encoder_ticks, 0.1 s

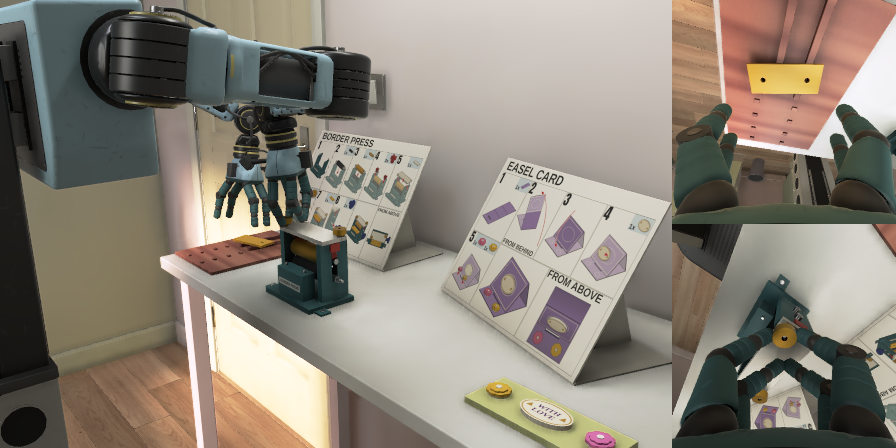R joints 81 4 -95 84 -103 88 -134, 431 48 148, 6 -10 -99, 81 59 -1, 20, tips 19 -17 131, 19 19 130, -19 6 127, -19 -6 127. L joints 94 51 -125 83 -75 68 -51, 466 326 86, -18 -4 -98, 24 -97 0, 109, tips 19 62 131, 19 -63 131, -19 -63 131, -19 63 131. Torso joints 819. Base. Camera -228 -994 479, 57 78 -27, 80 -60 -3
2965,2089,962,3003,871,3051,522,20,19,-17,131,19,19,130,-19,6,127,-19,-6,127,3123,2634,628,2994,1194,2818,1469,109,19,62,131,19,-63,131,-19,-63,131,-19,63,131,819,0,0,2048

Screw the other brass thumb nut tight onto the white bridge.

2941,2086,990,2985,890,3092,911,5,19,-9,128,19,7,126,-19,5,126,-19,-5,127,3123,2633,628,2993,1194,2818,1469,109,19,62,131,19,-63,131,-19,-62,131,-19,62,131,819,0,0,2048
